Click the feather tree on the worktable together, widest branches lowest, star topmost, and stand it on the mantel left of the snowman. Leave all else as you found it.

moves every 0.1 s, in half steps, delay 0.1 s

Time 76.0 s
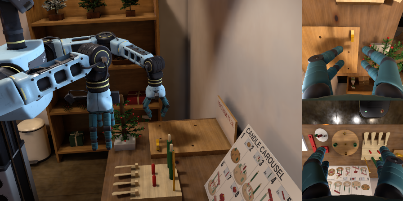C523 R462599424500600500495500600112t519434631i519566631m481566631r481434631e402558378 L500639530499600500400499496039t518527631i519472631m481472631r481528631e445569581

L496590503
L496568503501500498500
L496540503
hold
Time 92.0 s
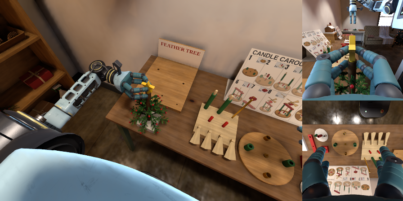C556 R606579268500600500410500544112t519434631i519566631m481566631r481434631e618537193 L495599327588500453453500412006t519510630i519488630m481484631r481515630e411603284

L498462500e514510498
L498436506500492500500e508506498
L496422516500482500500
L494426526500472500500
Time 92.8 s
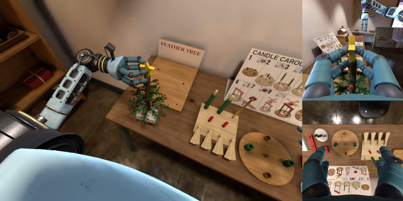C556 R606579267500600500410500544112t519434631i519566631m481566631r481434631e618537193 L494582334596500474474500404006t518510630i519488630m481484631r481515630e410603281

L493490542500456500500
L493492542500456500500
L495494542500456498500
L495496542502456498500
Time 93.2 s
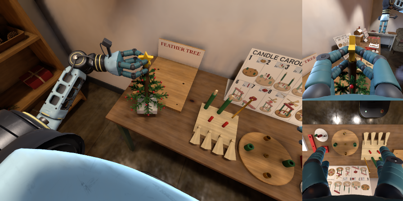C556 R606579267500600500410500544112t519434631i519566631m481566631r481434631e618537193 L493580343600501501501499400006t518510630i519488630m481484631r481515630e408604276

L495496542500456500500
L495496542500456500500
L495496542500456500500
L495496542500456500500t500484492i500524486
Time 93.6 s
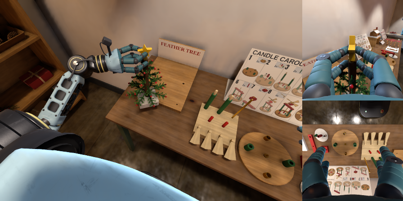C556 R606579268500600500410500544112t519434631i519566631m481566631r481434631e618537193 L492580351596500527527500404006t518510630i519488630m481484631r481515630e408605271

L495496542500456500500
L497494540502456500500
L497494540502458500500
L497494540502458500500
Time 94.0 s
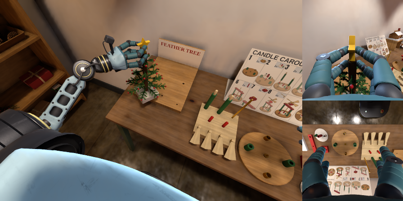C556 R606579268500600500410500544112t519434631i519566631m481566631r481434631e618537193 L491580360585501552552500415006t518510630i519488630m481484631r481515630e406604270

L497494542502458500500
L497494542500456500500
L499496540500458500500
L500496526498472498500
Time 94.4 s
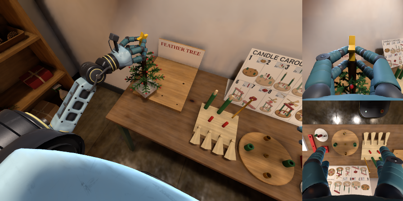C556 R606579268500600500410500544112t519434631i519566631m481566631r481434631e619537193 L490579369569500572572501431006t518510630i519488630m481484631r481515630e417611269

hold
L498498500500496500500
L496498498500498500500
hold
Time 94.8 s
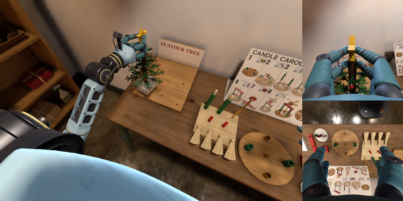C556 R606579267500600500410500544112t519434631i519566631m481566631r481434631e618537193 L490578372560500580580500440006t518510630i519488630m481484630r481515630e427615267

hold
hold
hold
hold
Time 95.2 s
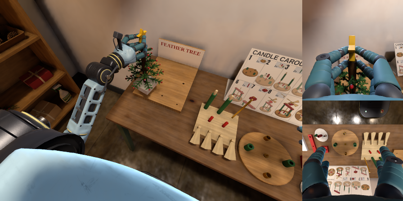C556 R606579267500600500410500544112t519434631i519566631m481566631r481434631e618537193 L490579372559500581581500441006t518510630i519488630m481484631r481515630e428615267

hold
hold
hold
hold
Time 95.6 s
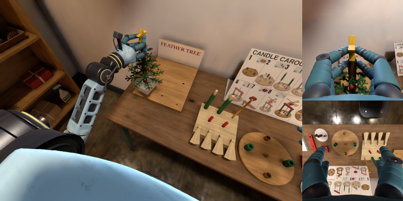C556 R606579267500600500410500544112t519434631i519566631m481566631r481434631e618537193 L490579372559500581581500441006t518510630i519488630m481484631r481515630e428615267

hold
E500499
E512492
E537478
E571458
E603439
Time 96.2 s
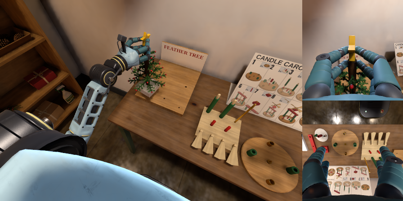C554 R608579262500600500412500548112t519434631i519566631m481566631r481434631e616537187 L497579372563500578578500437006t518510630i519488630m481484631r481515630e430616270

E627425
E640418
Lt500484493i500525486 E639418
E626426
